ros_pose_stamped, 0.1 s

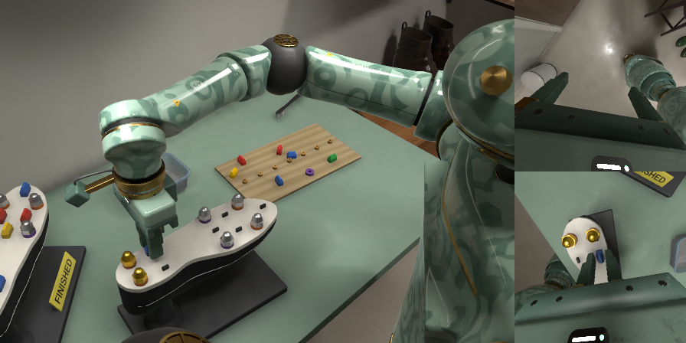R 540 -10 182, 0 1 -100, 76 -65 -1, 19. L 202 580 300, 0 0 -100, 0 -100 0, 110. Base. Camera 273 466 787, 16 -74 -66, -97 -23 2
right_pose: {position: {x: 0.5404, y: -0.0101, z: 0.1817}, orientation: {x: -0.908, y: -0.419, z: -0.001, w: 0.007}}
right_gripper: {position: 0.0190}
left_pose: {position: {x: 0.2024, y: 0.5799, z: 0.3005}, orientation: {x: 1.000, y: 0.000, z: -0.001, w: 0.000}}
left_gripper: {position: 0.1100}
base: {forward: 0.0000, left: 0.0000, turn_left: 0.000}

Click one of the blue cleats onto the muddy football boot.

right_pose: {position: {x: 0.5400, y: -0.0104, z: 0.1831}, orientation: {x: -0.908, y: -0.419, z: -0.001, w: 0.007}}
right_gripper: {position: 0.0259}
left_pose: {position: {x: 0.2020, y: 0.5796, z: 0.3005}, orientation: {x: 1.000, y: 0.000, z: 0.000, w: 0.000}}
base: {forward: -0.0001, left: -0.0001, turn_left: 0.000}
